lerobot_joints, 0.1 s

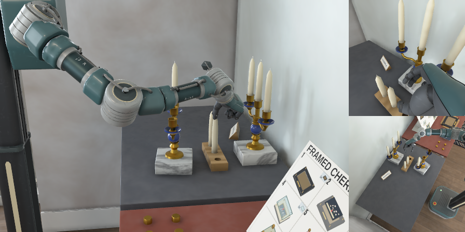R joints 51 32 -52 74 81 -53 11, 638 -42 194, -22 50 -84, 93 37 -2, 39, tips 14 19 124, 24 73 126, 6 74 125, -10 40 66, -22 39 59. Torso joints 827. Base. Camera 341 -1331 671, 9 93 -34, 99 -10 -1
{"j1.pos": 50.8, "j2.pos": 31.8, "j3.pos": -51.9, "j4.pos": 73.5, "j5.pos": 80.8, "j6.pos": -52.9, "j7.pos": 11.0, "grip.pos": 41, "thumb_x.pos": 14.3, "thumb_y.pos": 19.5, "thumb_z.pos": 124.0, "index_x.pos": 23.7, "index_y.pos": 73.3, "index_z.pos": 125.6, "middle_x.pos": 6.0, "middle_y.pos": 73.8, "middle_z.pos": 125.0, "ring_x.pos": -9.7, "ring_y.pos": 40.1, "ring_z.pos": 66.3, "little_x.pos": -21.6, "little_y.pos": 39.3, "little_z.pos": 59.3, "t1.pos": 826.6, "forward.pos": 0.0, "left.pos": 0.0, "turn_left.pos": 0.0}

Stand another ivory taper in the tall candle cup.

{"j1.pos": 48.9, "j2.pos": 28.9, "j3.pos": -51.1, "j4.pos": 68.7, "j5.pos": 83.7, "j6.pos": -51.4, "j7.pos": 5.3, "grip.pos": 41, "thumb_x.pos": 14.5, "thumb_y.pos": 19.6, "thumb_z.pos": 124.0, "index_x.pos": 23.7, "index_y.pos": 73.5, "index_z.pos": 125.6, "middle_x.pos": 6.0, "middle_y.pos": 73.2, "middle_z.pos": 124.9, "ring_x.pos": -9.7, "ring_y.pos": 39.8, "ring_z.pos": 65.6, "little_x.pos": -20.7, "little_y.pos": 39.3, "little_z.pos": 59.9, "t1.pos": 826.7, "forward.pos": 0.0, "left.pos": 0.1, "turn_left.pos": 0.0}
